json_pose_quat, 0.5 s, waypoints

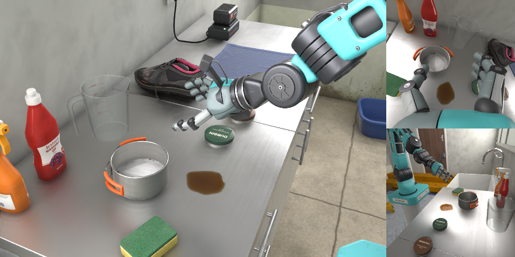R 483 -107 212, 86 -12 -50, 4 -96 29, 80, tips 0 -48 122, 19 47 124, 0 47 124, -19 47 124. Camera 213 484 619, 33 -75 -58, -92 -40 0
{"arm": {"position": [0.483, -0.107, 0.212], "rotation": [0.116, 0.862, 0.088, 0.485], "gripper": 0.080, "thumb": [0.000, -0.048, 0.122], "index": [0.019, 0.047, 0.124], "middle": [0.000, 0.047, 0.124], "ring": [-0.019, 0.047, 0.124]}}

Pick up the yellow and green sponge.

{"arm": {"position": [0.487, -0.022, 0.152], "rotation": [-0.019, 0.865, 0.330, 0.376], "thumb": [0.000, -0.049, 0.122], "index": [0.019, 0.047, 0.123], "middle": [0.000, 0.047, 0.123], "ring": [-0.019, 0.047, 0.123]}}
